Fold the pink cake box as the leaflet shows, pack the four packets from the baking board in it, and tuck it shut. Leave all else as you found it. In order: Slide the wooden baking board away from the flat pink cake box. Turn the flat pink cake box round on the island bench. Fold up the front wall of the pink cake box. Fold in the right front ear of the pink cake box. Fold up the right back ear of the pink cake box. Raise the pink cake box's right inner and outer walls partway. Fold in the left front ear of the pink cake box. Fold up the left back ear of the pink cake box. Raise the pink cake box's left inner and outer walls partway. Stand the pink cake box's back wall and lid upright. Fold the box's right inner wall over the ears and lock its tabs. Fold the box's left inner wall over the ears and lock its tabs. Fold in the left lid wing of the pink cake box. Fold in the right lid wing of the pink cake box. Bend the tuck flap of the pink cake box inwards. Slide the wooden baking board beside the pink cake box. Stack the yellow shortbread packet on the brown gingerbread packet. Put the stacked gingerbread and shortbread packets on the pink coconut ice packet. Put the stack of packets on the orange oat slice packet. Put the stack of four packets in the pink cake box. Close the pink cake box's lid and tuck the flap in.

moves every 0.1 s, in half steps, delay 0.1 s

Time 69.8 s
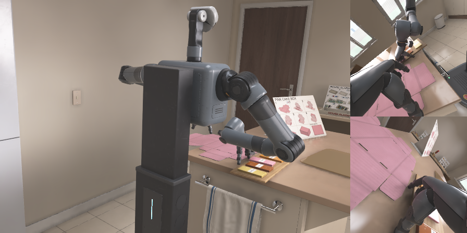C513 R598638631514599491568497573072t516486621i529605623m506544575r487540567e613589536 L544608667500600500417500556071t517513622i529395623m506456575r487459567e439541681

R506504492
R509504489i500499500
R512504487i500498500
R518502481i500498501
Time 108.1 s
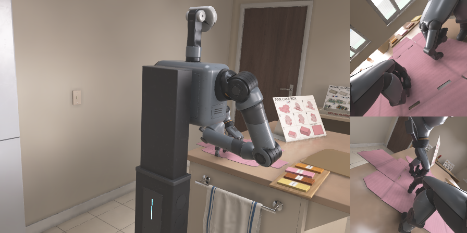C513 R572639652505599509566490574035t518511611i527580612m506544575r487540567e599600551 L593641683502600500425502566000t514452602i524457603m506457572r487460565e492577684

R515486514
R515480514t499506498
R516478515
R517476517t499507497
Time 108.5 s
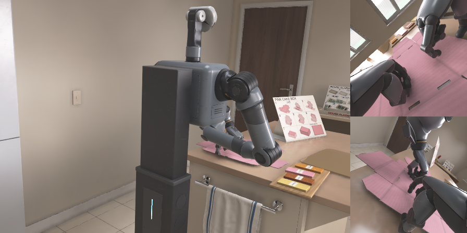C513 R573636652505599509566490574036t517510612i527580612m506544575r487540567e599600552 L593641683502600500425502566000t514452602i524457603m506457572r487460565e492577684

R514478517501500502500t500504499i500498497
R502490499509500511500t500507499i500496499m500500499r500500499
R487504482516500518500i500496500m500500497r500500498e505496451
R484530479510500515500t501505499i500496500r500500497
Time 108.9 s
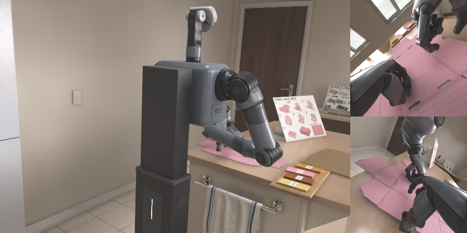C513 R572633652500599513567490574030t517514611i527577610m506544575r487540566e599600551 L593641683502600499425502566000t514452602i524457603m506457572r487460565e492577684

R495544491t501503499i500497499m500500497r500500497
R504538505t500497500i500503500m500500502r500500502
R509520513t500497498i501504499
R514508517
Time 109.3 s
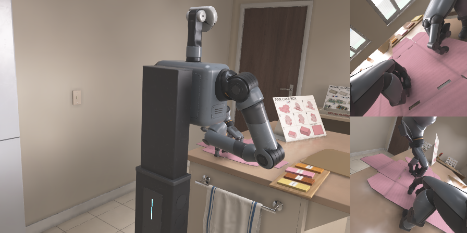C513 R570640650496599516567490574027t517516610i527576610m506543573r487540565e599600544 L593641683502600500425502566000t514452602i524457603m506457572r487460565e492577684

R517502517i500501499
R515498514
R510494512t500501499
R510488512
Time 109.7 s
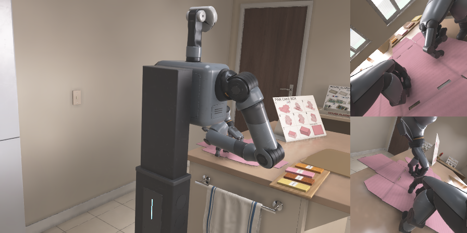C513 R572639652496599516567491574032t517513609i527578609m506544575r487540567e600600546 L593641683502600500425502566000t514452602i524457603m506457572r487460565e492577684

R510482512t500503499
R513478512
R516474515502500499500t500503498e511494509
R517472517503502497500t500504498e510494512
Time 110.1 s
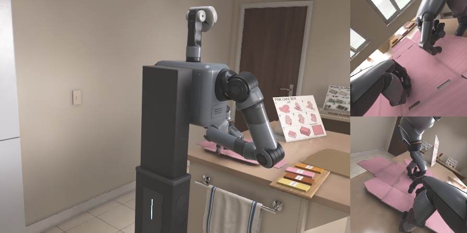C513 R573635653496599517567490574032t517512609i527578609m506544575r487540567e600599547 L593641683502600500425502566000t514452602i524457603m506457572r487460565e492577684

R520472520506502495500t500504497 Lt504505505m500499502r500500501
R524472524509502492500t500504497
R528472529511502491500t500504497
R534478534511504491500t500504498 Lm500500502
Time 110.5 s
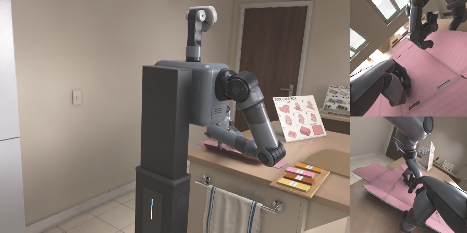C513 R575627656502597523567482572030t518515608i527578609m506544575r487540567e602599549 L593641683502600500425502566000t514452602i524457603m506456572r487460566e492576684

R539488535509502492500 L493542501
R546504529505502493500
R553516518t499500499
R554514504e525486483 Lt504504505
